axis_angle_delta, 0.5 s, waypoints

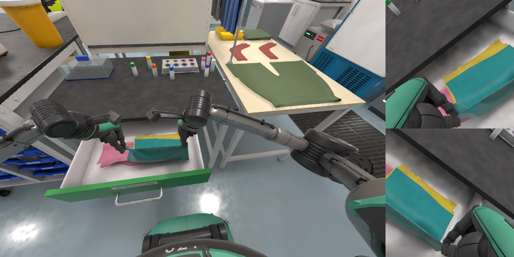R 407 -21 839, -29 9 -95, 96 4 -29, 0, tips 14 42 125, 16 54 126, 6 45 63, -10 43 56, -22 42 51. L 414 200 839, -27 -8 -96, -96 5 26, 0, tips 17 -40 126, 20 -52 126, 6 -45 63, -10 -43 56, -22 -42 51. Base. Head -8 42. Camera 154 -11 1249, 61 -10 -78, -14 -99 2

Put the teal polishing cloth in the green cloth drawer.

right position: 8.3 0.1 -5.7; rotation: 0.00 -1.00 0.03 10.4; thumb: 0.2 1.7 -0.6; index: 0.4 -2.0 -0.8; middle: 0.0 0.0 0.0; ring: 0.0 0.0 0.0; little: 0.0 0.0 0.0
left position: 9.1 -0.1 -5.5; rotation: -0.05 -1.00 -0.03 9.8; thumb: -0.1 -2.0 -0.7; index: 0.0 1.8 -0.8; middle: 0.0 0.0 0.0; ring: 0.0 0.0 0.0; little: 0.0 0.0 0.0
base: 0.0 0.0 0.0
